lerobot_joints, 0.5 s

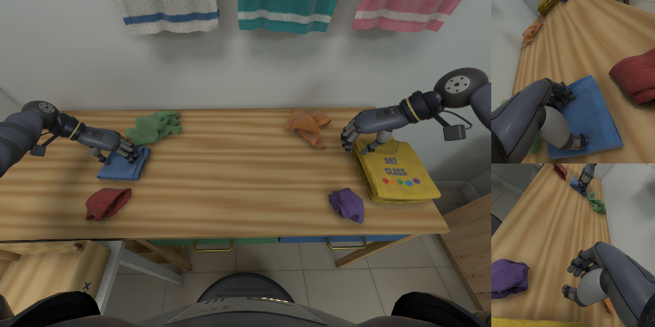R joints 84 74 -87 101 117 -64 -56, 475 -304 933, -1 0 -100, 24 97 0, 23, tips 15 28 124, 21 66 125, 4 66 125, -12 66 122, -28 68 109. L joints 55 59 -59 59 113 -82 -94, 524 427 809, 0 0 -100, -8 100 0, 67, tips 15 -6 124, 21 -88 125, 4 -88 125, -13 -88 122, -28 -91 109. Torso joints 656. Base. Head 0 54. Camera 123 0 1357, 58 0 -81, 0 -100 0
{"right_j1.pos": 83.8, "right_j2.pos": 73.5, "right_j3.pos": -87.5, "right_j4.pos": 101.5, "right_j5.pos": 117.4, "right_j6.pos": -64.0, "right_j7.pos": -55.7, "right_grip.pos": 24, "right_thumb_x.pos": 15.1, "right_thumb_y.pos": 28.0, "right_thumb_z.pos": 124.2, "right_index_x.pos": 20.6, "right_index_y.pos": 65.6, "right_index_z.pos": 125.0, "right_middle_x.pos": 4.1, "right_middle_y.pos": 65.6, "right_middle_z.pos": 125.4, "right_ring_x.pos": -12.1, "right_ring_y.pos": 65.7, "right_ring_z.pos": 121.7, "right_little_x.pos": -28.0, "right_little_y.pos": 67.7, "right_little_z.pos": 109.3, "left_j1.pos": 54.9, "left_j2.pos": 58.8, "left_j3.pos": -59.5, "left_j4.pos": 59.5, "left_j5.pos": 112.9, "left_j6.pos": -81.9, "left_j7.pos": -94.1, "left_grip.pos": 69, "left_thumb_x.pos": 15.1, "left_thumb_y.pos": -6.2, "left_thumb_z.pos": 124.3, "left_index_x.pos": 21.2, "left_index_y.pos": -87.7, "left_index_z.pos": 125.4, "left_middle_x.pos": 4.3, "left_middle_y.pos": -87.9, "left_middle_z.pos": 125.2, "left_ring_x.pos": -12.6, "left_ring_y.pos": -87.8, "left_ring_z.pos": 122.1, "left_little_x.pos": -27.8, "left_little_y.pos": -90.5, "left_little_z.pos": 108.8, "t1.pos": 656.0, "forward.pos": 0.0, "left.pos": 0.0, "turn_left.pos": 0.0, "pan.pos": 0.1, "tilt.pos": 54.4}

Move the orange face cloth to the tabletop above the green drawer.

{"right_j1.pos": 83.8, "right_j2.pos": 73.5, "right_j3.pos": -87.5, "right_j4.pos": 101.5, "right_j5.pos": 117.4, "right_j6.pos": -64.0, "right_j7.pos": -55.7, "right_grip.pos": 24, "right_thumb_x.pos": 14.9, "right_thumb_y.pos": 27.4, "right_thumb_z.pos": 124.1, "right_index_x.pos": 20.6, "right_index_y.pos": 65.4, "right_index_z.pos": 124.9, "right_middle_x.pos": 4.1, "right_middle_y.pos": 65.6, "right_middle_z.pos": 125.4, "right_ring_x.pos": -12.0, "right_ring_y.pos": 65.8, "right_ring_z.pos": 121.7, "right_little_x.pos": -27.9, "right_little_y.pos": 67.7, "right_little_z.pos": 109.2, "left_j1.pos": 56.1, "left_j2.pos": 59.9, "left_j3.pos": -58.8, "left_j4.pos": 61.3, "left_j5.pos": 112.7, "left_j6.pos": -83.3, "left_j7.pos": -92.1, "left_grip.pos": 71, "left_thumb_x.pos": 15.1, "left_thumb_y.pos": -4.7, "left_thumb_z.pos": 124.3, "left_index_x.pos": 21.3, "left_index_y.pos": -88.6, "left_index_z.pos": 125.4, "left_middle_x.pos": 4.1, "left_middle_y.pos": -88.2, "left_middle_z.pos": 125.2, "left_ring_x.pos": -12.5, "left_ring_y.pos": -87.7, "left_ring_z.pos": 122.0, "left_little_x.pos": -27.6, "left_little_y.pos": -91.0, "left_little_z.pos": 108.8, "t1.pos": 656.0, "forward.pos": 0.0, "left.pos": 0.0, "turn_left.pos": 0.0, "pan.pos": 0.1, "tilt.pos": 54.3}
